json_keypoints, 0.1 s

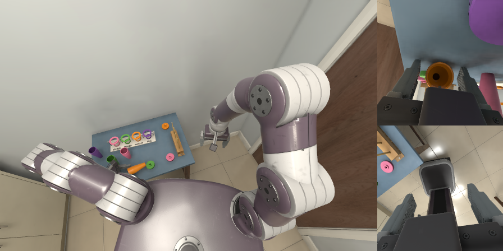R 341 -78 291, 0 0 -100, 0 -100 0, 94. L 247 383 21, 41 -56 -72, 80 60 -1, 68. Base. Camera 12 9 914, 56 5 -83, 9 -100 0
{"right": {"points": [340.9, -78.2, 410.6, 340.7, -21.5, 290.5, 340.7, -135.5, 290.7]}, "left": {"points": [197.8, 450.2, 107.7, 282.1, 409.3, 20.8, 211.8, 357.0, 21.4]}, "base": [0.0, 0.0, 0.000]}

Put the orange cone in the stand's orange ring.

{"right": {"points": [340.7, -78.7, 410.6, 340.5, -21.7, 290.6, 340.5, -135.7, 290.6]}, "left": {"points": [196.8, 451.0, 107.3, 268.9, 400.5, 21.1, 224.2, 367.3, 21.1]}, "base": [0.1, -0.1, 0.000]}
